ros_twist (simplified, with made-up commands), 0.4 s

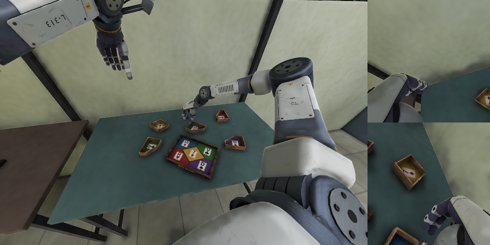R 608 -394 66, -4 -2 -100, 89 46 -5, 15, tips 15 32 124, 23 62 125, 6 62 125, -10 40 66, -21 39 59. L 615 -111 410, 0 0 -100, -100 0 0, 96, tips 15 12 123, 21 -106 124, 4 -106 125, -13 -107 122, -28 -104 102. Base. Camera 121 -45 562, 63 -40 -66, -54 -84 0

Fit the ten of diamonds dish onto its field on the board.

right_twist: {linear: {x: 0.004, y: 0.000, z: -0.070}, angular: {x: -0.01, y: 0.00, z: 0.01}}
right_gripper: {position: 0.015}
right_thumb: {thumb_x: 0.000, thumb_y: 0.000, thumb_z: 0.000}
right_index: {index_x: 0.000, index_y: 0.000, index_z: 0.000}
right_middle: {middle_x: 0.000, middle_y: 0.000, middle_z: 0.000}
right_ring: {ring_x: 0.000, ring_y: 0.000, ring_z: 0.000}
right_little: {little_x: 0.000, little_y: 0.000, little_z: 0.000}
left_twist: {linear: {x: 0.000, y: 0.000, z: 0.000}, angular: {x: 0.00, y: 0.00, z: 0.00}}
left_gripper: {position: 0.096}
left_thumb: {thumb_x: 0.000, thumb_y: 0.000, thumb_z: 0.000}
left_index: {index_x: 0.000, index_y: 0.000, index_z: 0.000}
left_middle: {middle_x: 0.000, middle_y: 0.000, middle_z: 0.000}
left_ring: {ring_x: 0.000, ring_y: 0.000, ring_z: 0.000}
left_little: {little_x: 0.000, little_y: 0.000, little_z: 0.000}
cmd_vel: {linear: {x: 0.000, y: 0.000}, angular: {z: 0.000}}
